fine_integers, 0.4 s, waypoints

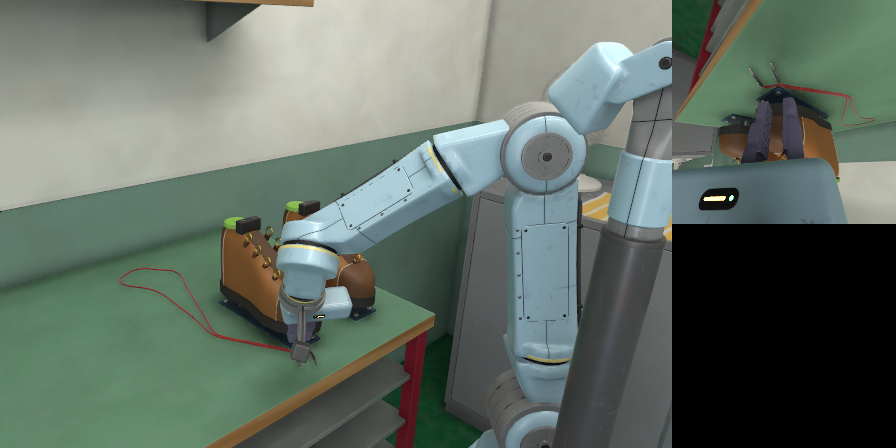R 393 171 68, 33 -19 -92, 48 88 0, 14. Base. Camera -193 708 563, 64 -68 -36, -71 -70 5
39261,17145,6834,6863,26731,-1413,1411,0,0,0

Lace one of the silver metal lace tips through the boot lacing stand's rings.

40560,15817,1083,5856,26914,-1204,1412,2,-15,0
